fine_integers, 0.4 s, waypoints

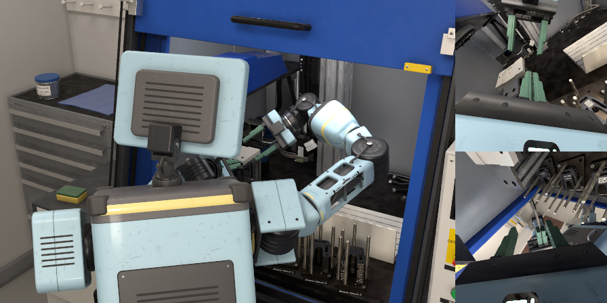R 505 -274 292, -2 84 -55, -60 -45 -67, 58. L 456 -212 268, 74 -62 -26, -57 -37 -73, 2. Base. Camera -1259 38 1083, 91 -12 -41, -14 -99 -2
50544,-27443,29175,-20683,6752,3872,5767,45619,-21224,26790,-17258,17029,-18458,221,0,0,0

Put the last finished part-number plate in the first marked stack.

50501,-27348,33527,-20683,6742,3866,7688,46337,-17717,25024,-13344,19520,-15761,30,10,2,1
